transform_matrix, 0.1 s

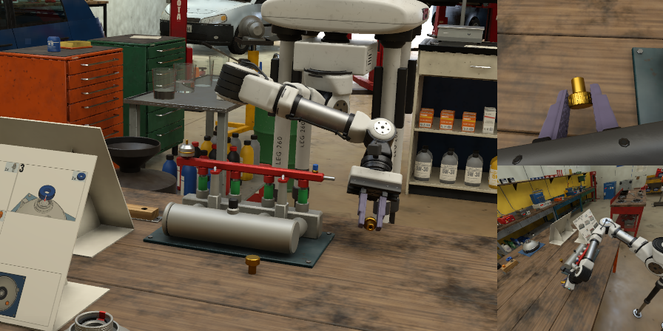R 724 214 74, 70 7 -71, 23 -97 12, 27. Base. Camera 2263 427 575, -92 -29 -24, -31 95 4
matrix: 0.675 0.226 0.702 0.724 0.247 -0.966 0.074 0.214 0.695 0.124 -0.708 0.074; gripper: 0.027
base: 0.000 0.000 0.000

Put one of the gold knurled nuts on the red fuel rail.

matrix: 0.571 0.426 0.702 0.720 0.541 -0.838 0.069 0.215 0.617 0.340 -0.709 0.119; gripper: 0.000
